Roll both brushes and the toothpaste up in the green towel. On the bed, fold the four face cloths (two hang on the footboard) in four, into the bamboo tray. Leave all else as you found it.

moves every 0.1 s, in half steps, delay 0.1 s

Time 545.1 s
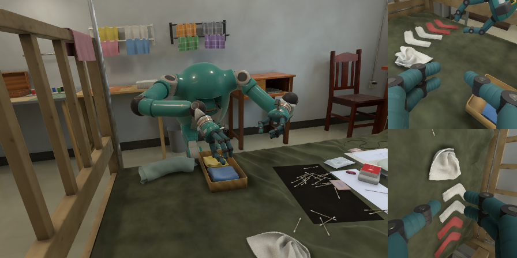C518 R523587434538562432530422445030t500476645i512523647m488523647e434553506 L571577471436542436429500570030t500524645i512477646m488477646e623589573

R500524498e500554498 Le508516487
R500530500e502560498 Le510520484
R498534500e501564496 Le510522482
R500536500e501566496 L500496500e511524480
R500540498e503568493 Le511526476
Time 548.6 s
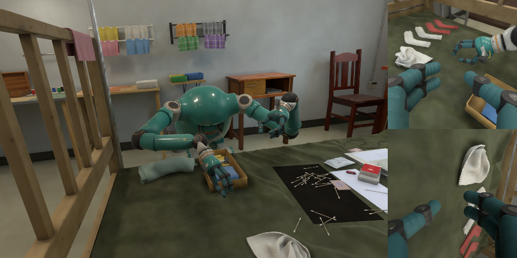C518 R523622434538562431529421446030t500476645i512523647m488523647e430588498 L571577471437543436429500570030t500524645i512477646m488477646e631608553

hold
R505504491
R511510480
R522516469
R526520460
R530522457
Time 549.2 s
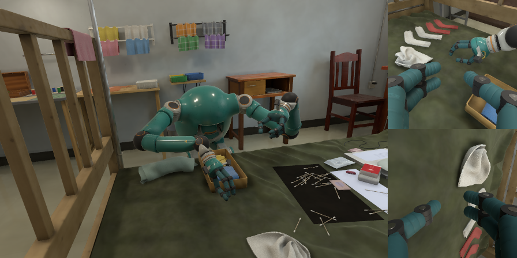C518 R526624429538562431529421446030t500476645i512523647m488523647e436590497 L571577471437543436429500570030t500524645i512477646m488477646e631608553

R530524457
R530522457
R530522457e547504491
R530522457
R528522457
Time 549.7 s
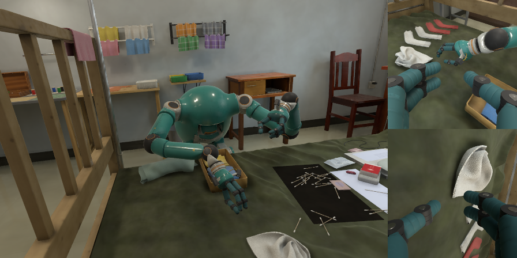C518 R534630417538562431529421446030t500476645i512523647m488523647e449593494 L571577471437543435429500570030t500524645i512477646m488477646e631608553

R528522459
R525520464
R518514473
R512508482
hold
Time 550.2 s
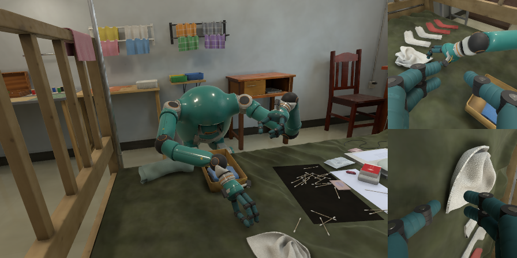C518 R541635407538562431529421446030t500476645i512523647m488523647e461594494 L571577471437543435429500570030t500524645i512477646m488477646e631608553

hold
hold
R501494494500498500500
R502486488498496500500
R505480479498496500500
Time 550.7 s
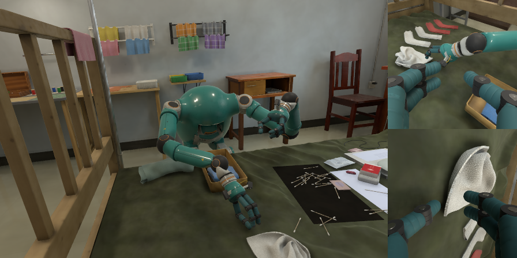C518 R541635406538562431530421446030t500476645i512523647m488523647e461594494 L571577471437543436429500570030t500524645i512477646m488477646e631608553

R506480471498496500500
R507486465
R507496465500498498500
R509504462
R507512465
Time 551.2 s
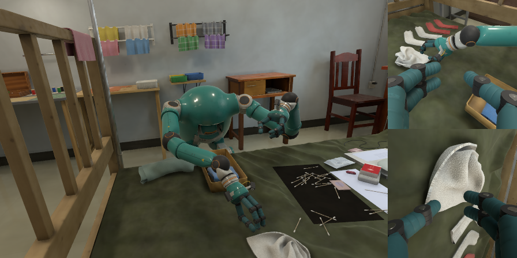C518 R543631397541560432531420448030t500476645i512523647m488523647e472590494 L571577471437543436429500570030t500524645i512477646m488477646e630608553

R506518475
R504524483
R503522490
R501518494
R500512498500500502500
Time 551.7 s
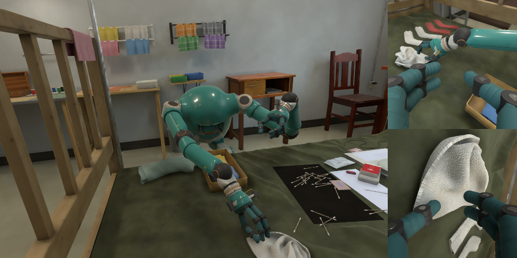C518 R544635392541560431530420448030t500476645i512523647m488523647e484590496 L571577471437543435429500570030t500524645i512477646m488477646e631608553

hold
hold
hold
R498502502504504501500
R495502505508508503500
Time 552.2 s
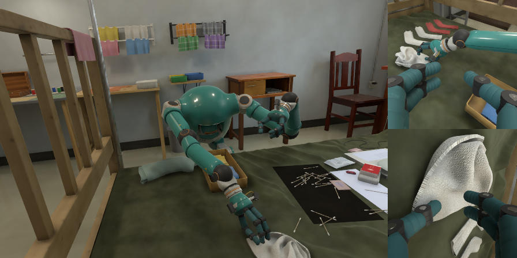C518 R544637392540561431531420448029t500477645i512523647m488523647e487589497 L571577471437543435429500570030t500524645i512477646m488477646e631608553

R488502512511510506500t500498501
R483502519511510506500
R475502524509510505500
R474500528509508505500t500497501
R474502530509506505500e442496488
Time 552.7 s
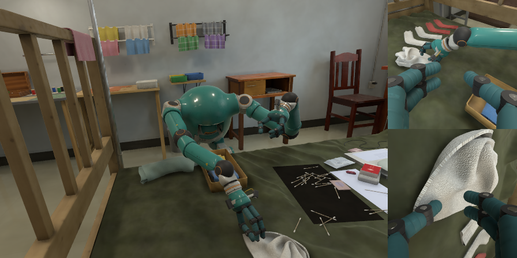C518 R540637396531568434530427438028t500477645i512523647m488523647e476590494 L571577471436542436429500570030t500524645i512477646m488477646e631608553

R474500530508506503500
R474500530511508504500t500496501
R474502528513510504500
R475502526513510504500
R474502526513512504500
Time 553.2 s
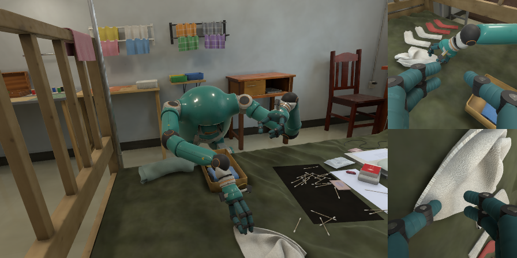C518 R533638404524575439527434430029t500477646i512523647m488523647e465588493 L571577472436542436429500570030t500524645i512477646m488477646e631608553

R476502528513512504500
R476502528513510504500
R476504528515510504500t500496500
R474504526515510504500
R475504526515510504500
